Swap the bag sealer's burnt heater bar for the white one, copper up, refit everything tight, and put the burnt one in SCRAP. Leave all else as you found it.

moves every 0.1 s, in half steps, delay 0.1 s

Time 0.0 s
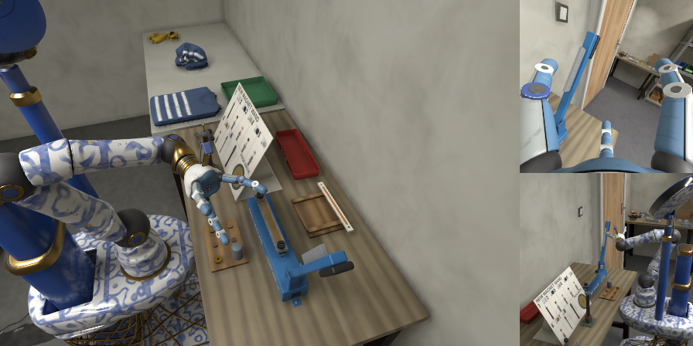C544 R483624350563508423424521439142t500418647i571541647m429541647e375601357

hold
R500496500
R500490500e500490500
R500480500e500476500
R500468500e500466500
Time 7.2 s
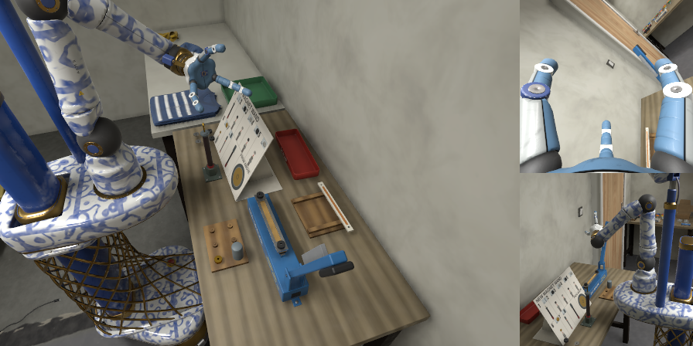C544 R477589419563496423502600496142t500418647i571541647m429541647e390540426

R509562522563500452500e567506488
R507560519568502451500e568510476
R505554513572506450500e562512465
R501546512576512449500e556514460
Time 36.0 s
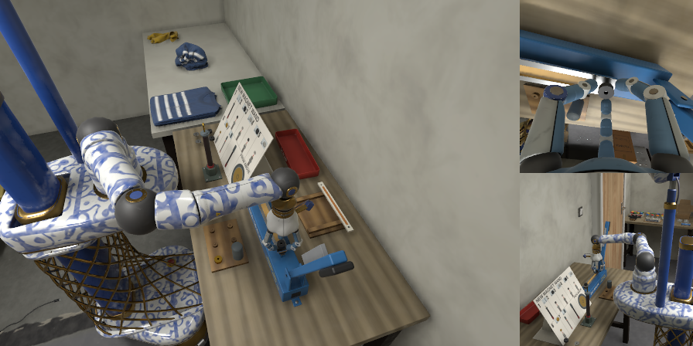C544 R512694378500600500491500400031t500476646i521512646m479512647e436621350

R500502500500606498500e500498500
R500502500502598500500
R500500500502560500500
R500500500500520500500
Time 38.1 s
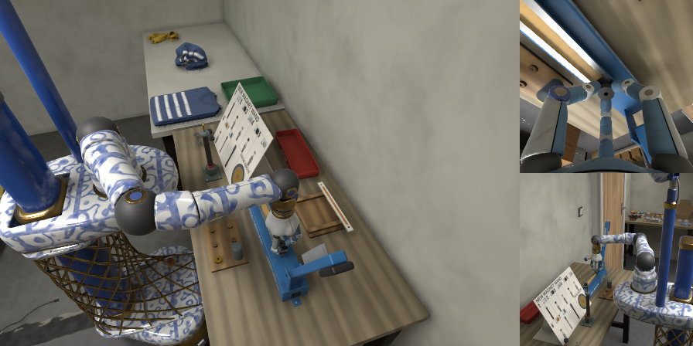C544 R512694378500600500565500424019t500482645i515508645m484508646e436622350

R500498500500394502500e500506500
R500498500500396500500
R500498500500396500500e500500500
R500498500498394500500e500504500
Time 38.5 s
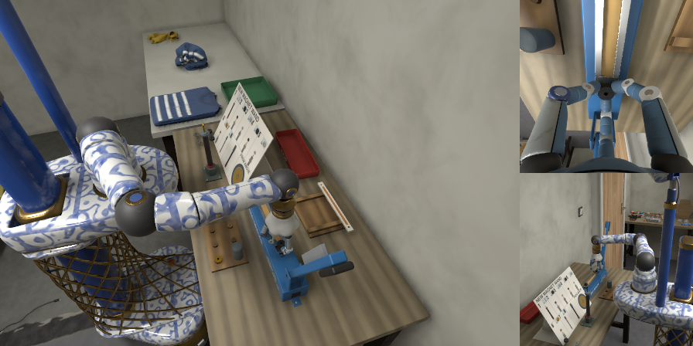C544 R512694378500600500600500494019t500482645i516508645m485508646e435622350

R500498500499394502500
R500498500500394502500e500502500
R500498500500394500500
R500498500500394500500e498502499
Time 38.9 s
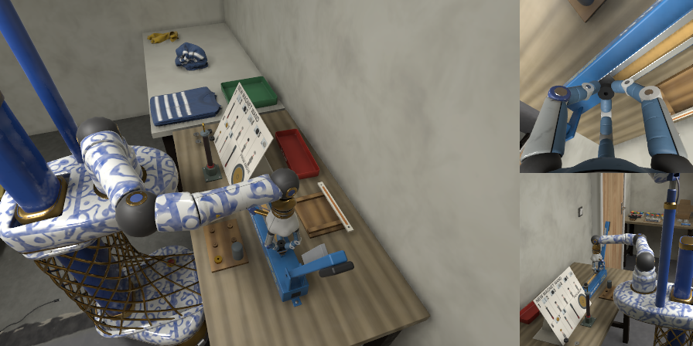C544 R512694378500600500573500569019t500482645i516508645m485508646e436623350

R500498500499396502500
R500498500499394502500e502502501
R500498500500394500500
R500498498500396500500e495504497
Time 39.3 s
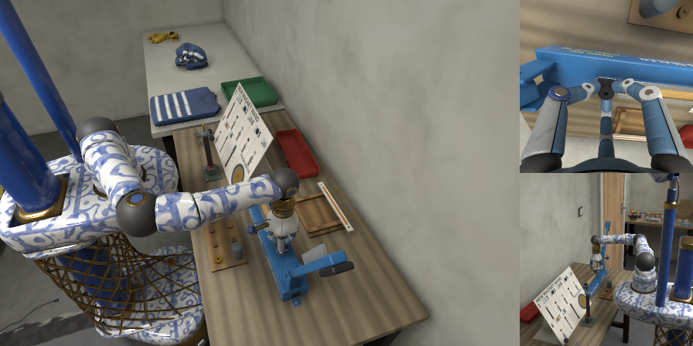C544 R512694378500600500500500600019t500482645i516508645m485509646e436623350

R500498500500394500500
R500498500500394500500e498502499
R500498500500394500500
R500498500499394502500i485493492m515490491e502504501
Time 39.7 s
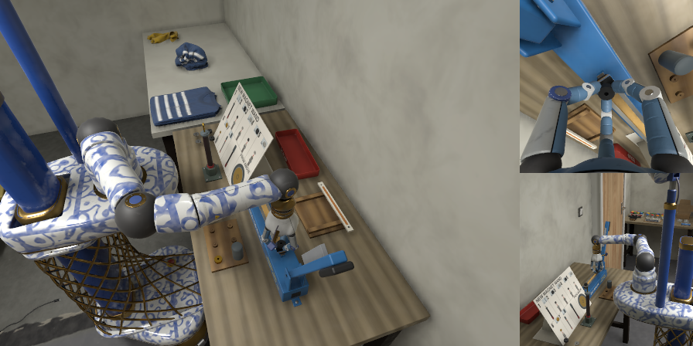C544 R511694378500600500428500569019t500482645i516508645m485509646e435624350

R500498500498394500500
R502498500500396500500e500498500
R500498500500402500500
R500498500500438500500e498502499
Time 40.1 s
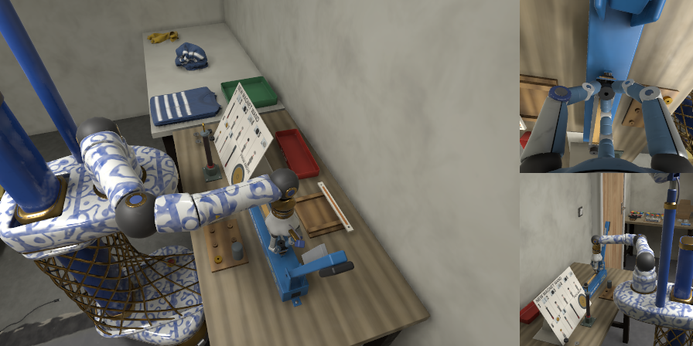C544 R511694378500600500400500497019t500482645i515509645m484508646e435624350

hold
Rt500508496i489493494m514493493
Rt500506497i492495496m511495494
R500498500500500500500
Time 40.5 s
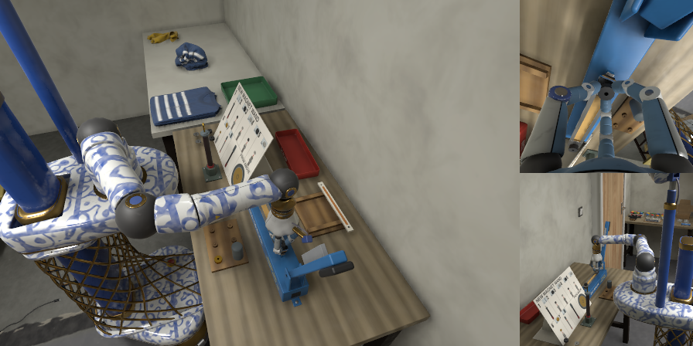C544 R511694378500600500402500479019t500482645i515509645m484508646e435624350

hold
Rt500504499i495498498m506497498
R502498500500504500500t500501500i499500500m501500500
R502496500500510500500t500499500i501500500m499500500
R500496500500516500500t500498500i501500500m499500500
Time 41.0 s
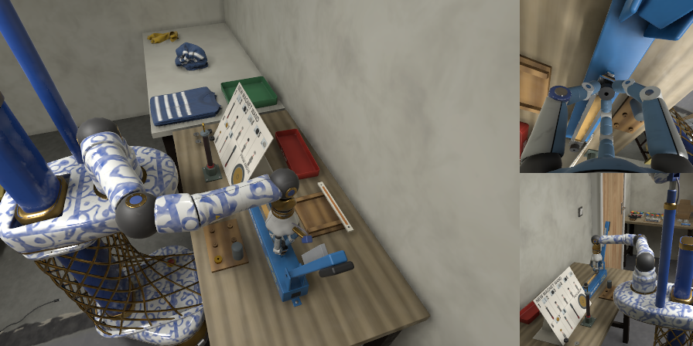C544 R512694378500600500402500480021t500482646i516509646m484509646e435624350

R500496500500536500500t500497499i502501499m499500499
R500496500500570500500e500500500
R500498500500592500500t500499500m499500499
R500500500500598498500e498500499
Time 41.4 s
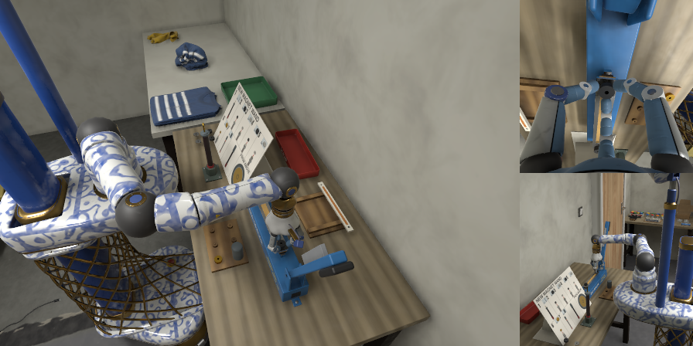C544 R512693378500600500402500520026t500479645i518510645m482510646e435623350

R500500500500600498500
R500500500500600500500i501501501m498501501e502500501
R500500500500600500500t500499501
R500500500500600500500t500498501i502501501m498502501e502502501
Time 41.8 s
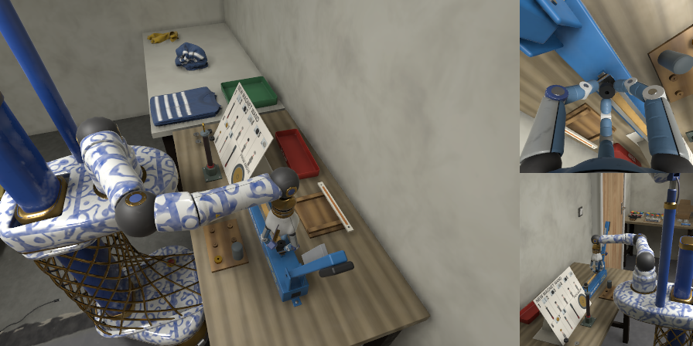C544 R512693378500600500443500582027t500479645i519511646m481510646e435623350

R498498500500598500500
R498498500500598498500e498498499
R500500500500600498500t500499500
R500500500502600500500i500501500e498502499
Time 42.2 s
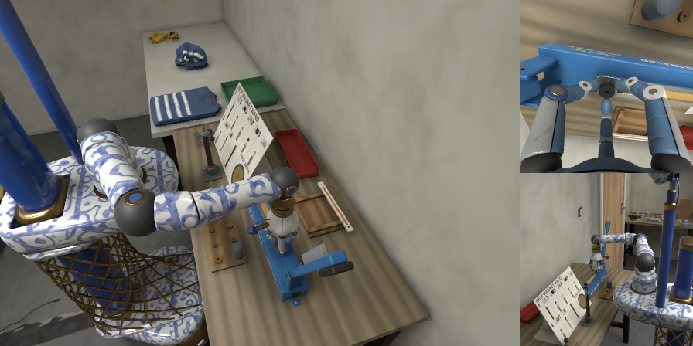C544 R512693377500600499516501599031t500477646i520511646m479512647e435622350

R500500500502600500500
R500502500500600500500e502500501
R500500500500600500500
R500500500500600498500e500498500
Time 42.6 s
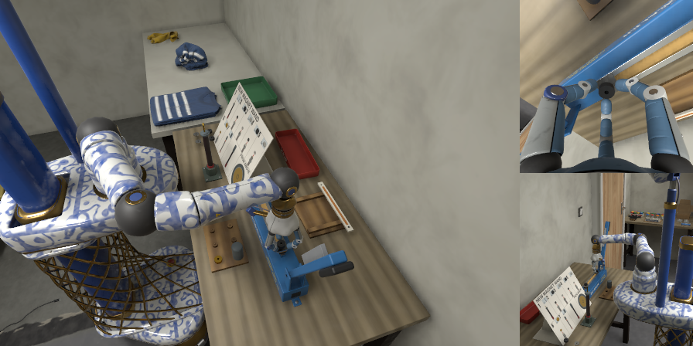C544 R512693378500600500580500560031t500476646i520512646m479512647e436622350

R500500500500598498500e498504499
R500502500500598500500
R500502500500600500500e502498501
R500502500500600498500
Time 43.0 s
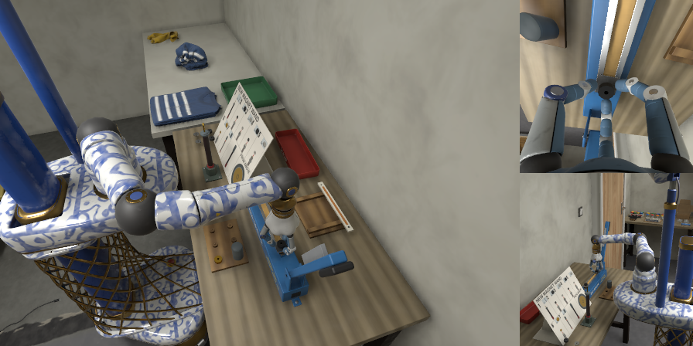C544 R512694377499600499599501488031t500476646i520512646m479512647e436622350

R500502500501576498500e495502497
R500500500502536500500
hold
hold
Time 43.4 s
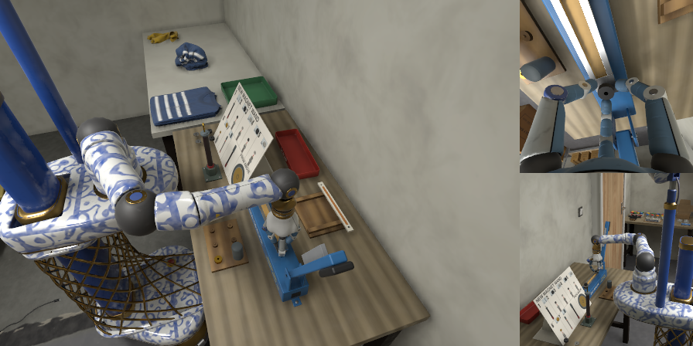C544 R512694377499600500584501446031t500476646i520512646m479512647e436622350

hold
Rt500504500i497498500m504498500
R500500500500498500500
R500500500500496500500t500504500i497498500m504497500
R500498500500494500500t500504500i497498500m504498500
R500498500500486500500t500502499i498499499m503499498
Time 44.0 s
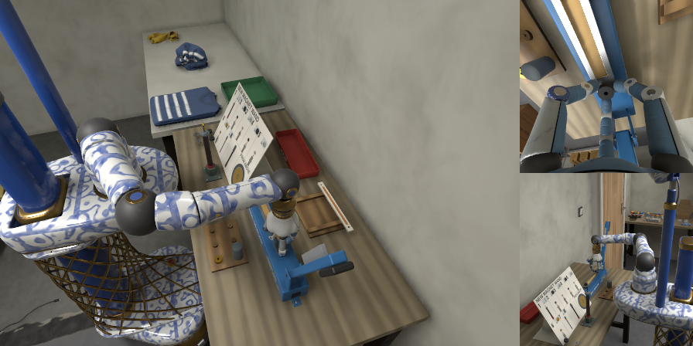C544 R512694378499600500585501448025t500480646i518511646m483510647e436622350

R500500500500472500500t500506497i493496496m508495495
R500500500500440500500t500510495i488492493m513492492e498504499
R500498500498408500500t500511495i487492493m514492493
R500498500498396500500t500511495i487491493m514493493e500502500
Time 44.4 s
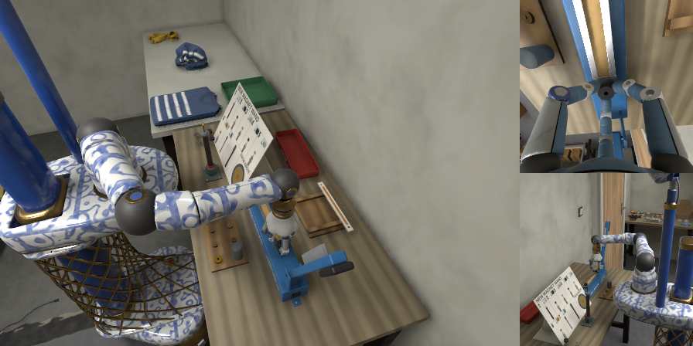C544 R512694378500600500596500471020t500481646i515510645m484508645e436622350

R500498500500394502500t500512494i486491492m515493492
R500496500500392502500i487491493e500502500
R500498500500392500500
R500498500500394500500e498502499
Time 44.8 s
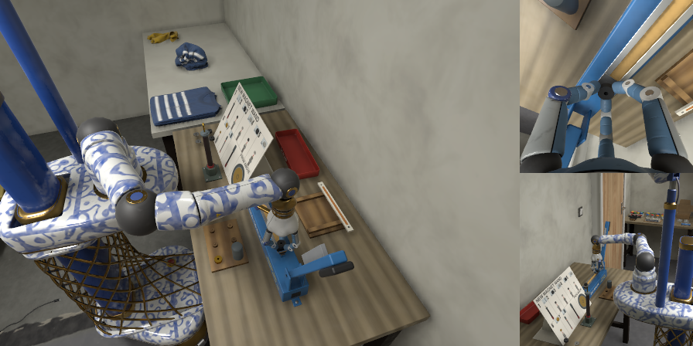C544 R512694378499600500587501550019t500482646i515509645m485508645e436622350

R500496500498394500500e498506499
R500496500499392502500
R500498500500392502500e502500501
R500498500500394500500
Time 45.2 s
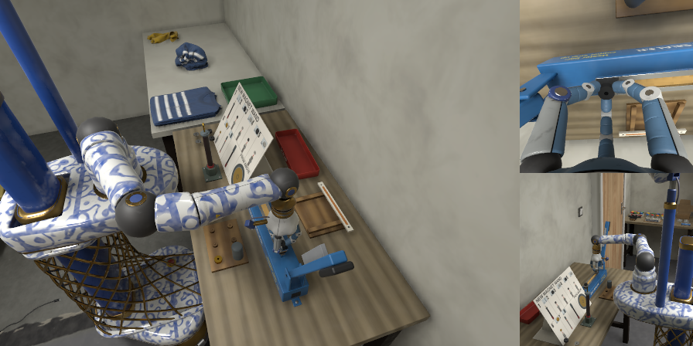C544 R512694378500600500522500597019t500482645i515509645m485508645e436623350

R500496498500392500500e495502497
R500498498500392500500
R500498500500394500500e498502499
R500496500498394500500t500511495i486490492m514491492e500506500
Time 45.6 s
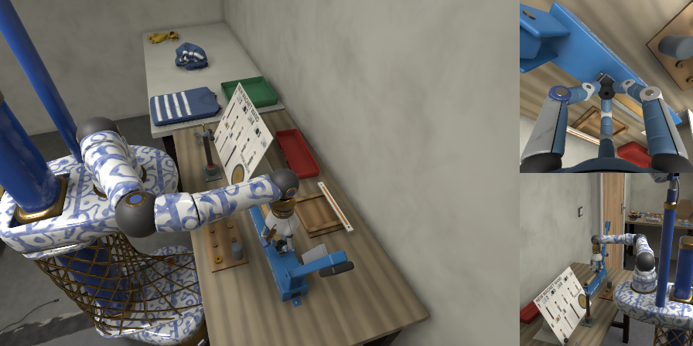C544 R512694378500600500444500583019t500482645i515510645m485509645e435623350

R500496500498392500500
R500496500500392500500e498498499
R500496500500400502500
R500498500500438500500e504504501
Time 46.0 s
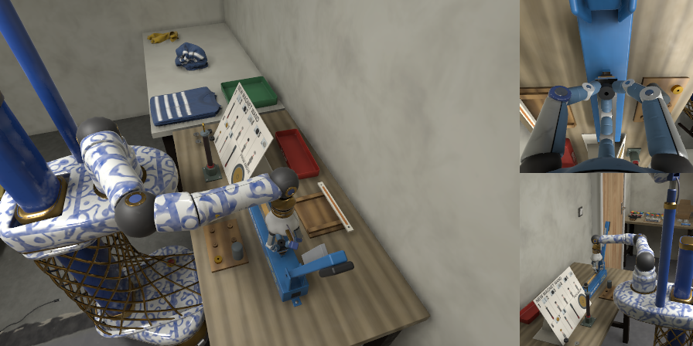C544 R512693378500600500401500515019t500482645i515509645m485509645e435623350

hold
R500500498500498500500t500509496i488492494m512493494
Rt500507497i491494495m509495496
hold
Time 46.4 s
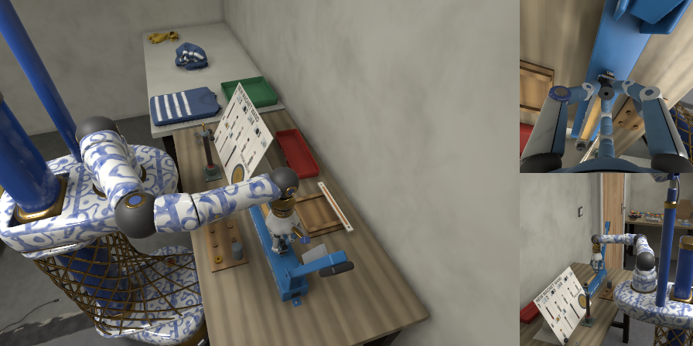C544 R512693378500600500401500488019t500482645i515509645m485508645e435624350

R500496500
R500492500
R500490500
R500486500
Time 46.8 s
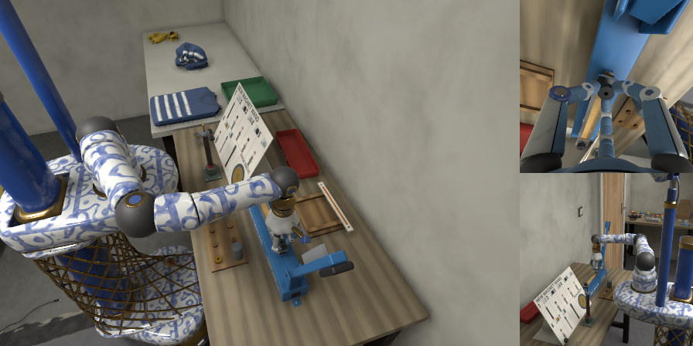C544 R512692378500600500401500488020t500482646i515509645m485509646e435623350

R498478499500506500500
R495472497500516500500
R489480488500530500500
R481496480500546500500e478498487
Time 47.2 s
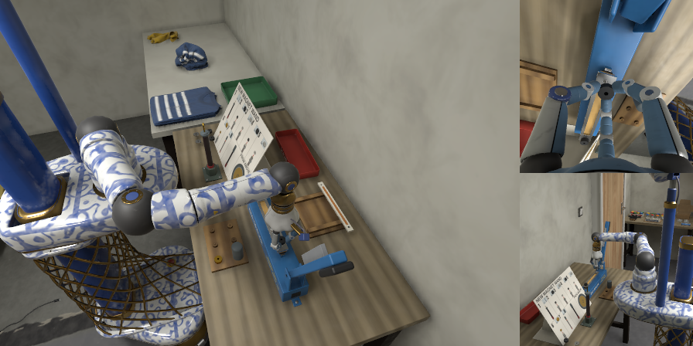C544 R511688377500600500400500494020t500482646i515509645m485509646e435620350

R471508472500562500500e469506481
R463514466500574500500t500509496i489493494m511493494e460504477
R459520458500582500500t500511495i488492493m513492493e455506476
R457524457500586500500t500512495i486491492m515491492e453512476
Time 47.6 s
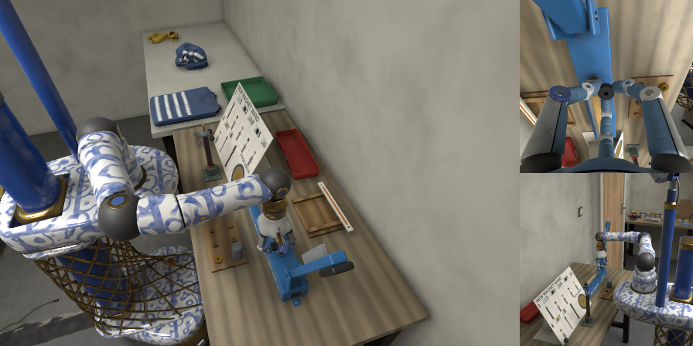C544 R505689371500600500408500538020t500482646i515509645m485508646e428620346

R457526457500588500500e454510478
R460530460500590500500m514492492e457510482
R462538462500590500500t500512494e457516483
R463542464500588500500e464518486
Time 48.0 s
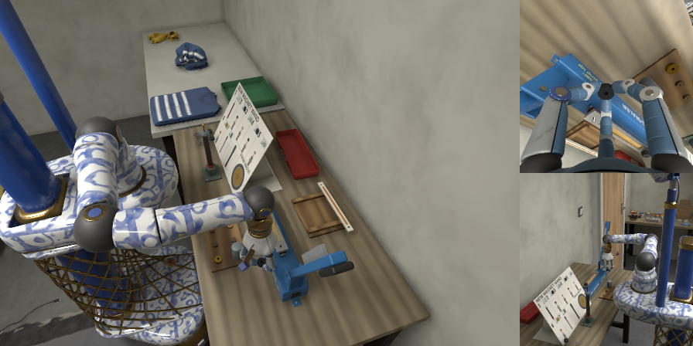C544 R496695362500600500452500588019t500482646i515509645m485508646e418623341

R465540467500586500500
R467538467500584500500e463524490
R470534470500576500500e465528492
R473532473500566500500
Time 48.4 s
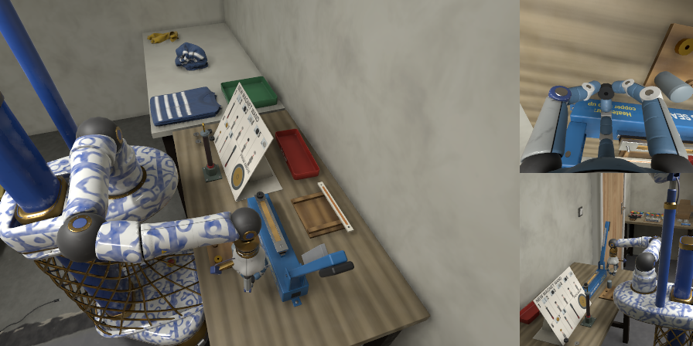C544 R488704354500600500516500599019t500482646i515509645m485508646e409627338

R479532480498554500500
R484530485498544500500
R492532492500530500500e492522500
R497530497500516500500t500508497i492494496m509494496
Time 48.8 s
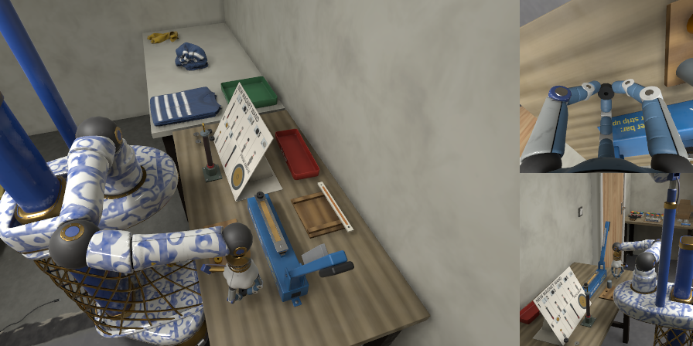C544 R483711349500600500556501583019t500482646i515509645m485508646e405630337

R500522498500508500500
R500512500
R500508500t500508496m509494495
R500506500
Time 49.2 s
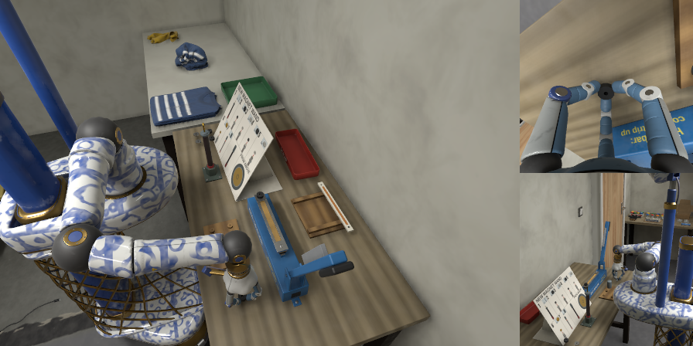C544 R483716349500600500563500577020t500481646i515509645m485508646e405634337

R500506500
R500506500
Rt500509496i490493495m510494495
Rt500510495i489492494m512493494
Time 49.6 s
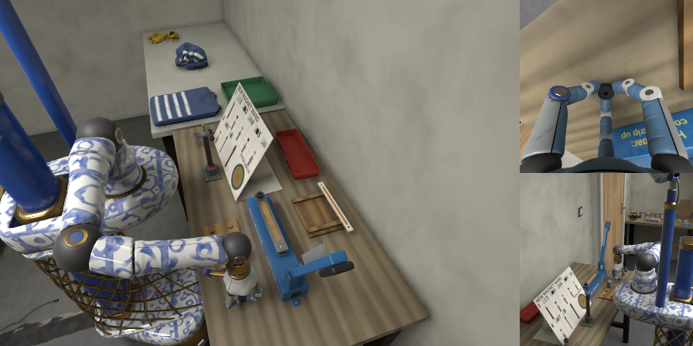C544 R483717349500600500563500578020t500481646i516509645m485508646e405634337

Rt500512495i487492493m513492493
Rt500512494i486491492m514492492
Rt500509496i489493495m511494495
Rt500503499i496498499m504498499
Rt500499500i501500500m499500500
Rt500499500i501501500m499501500
Rt500498500i502501500m498501500
Rt500497500i502501500m498501500
Ri503501500m498501500
Rt500497500m497501500
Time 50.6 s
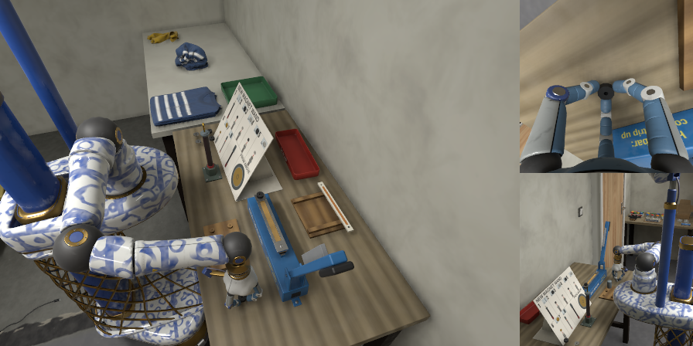C544 R483717349500600500563500578022t500480645i517509645m484509645e405634337

Ri503501501m497502501
hold
R498500500t500498501i503502501
R500486502500502500500t500498501m497502501
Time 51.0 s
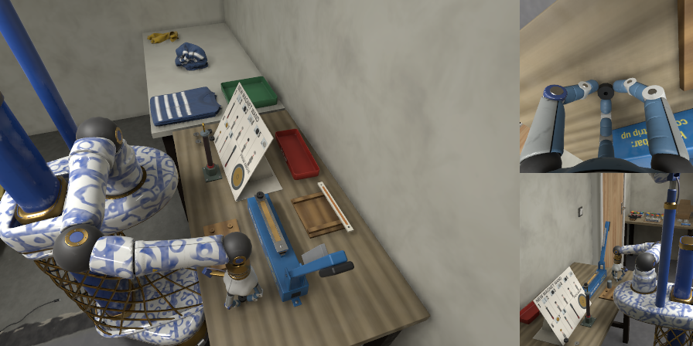C544 R483717349500600500563500578025t500478645i518510645m483509645e405634337

R501470506500506500500t500499501e498490499
R507456519500514500500e504484499
R514448534500524500500i500500501e513478501
R525440552500534500500i500501501m499501501e526474504
